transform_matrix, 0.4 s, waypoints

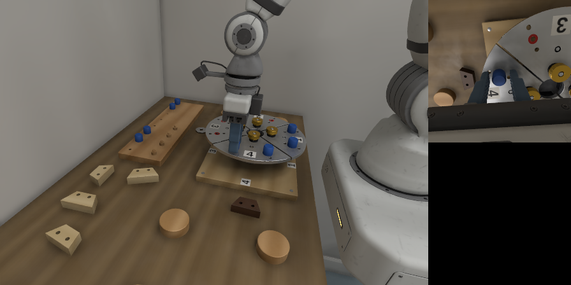R 384 -3 109, -1 0 -100, -1 -100 0, 32. Base. Camera 334 476 388, 17 -84 -51, -97 -23 6
matrix: 1.000 -0.011 -0.007 0.384 -0.011 -1.000 -0.002 -0.003 -0.007 0.002 -1.000 0.109; gripper: 0.032
base: 0.000 0.000 0.000

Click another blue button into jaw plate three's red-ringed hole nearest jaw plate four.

matrix: 1.000 -0.011 -0.007 0.393 -0.011 -1.000 -0.002 -0.005 -0.007 0.002 -1.000 0.134
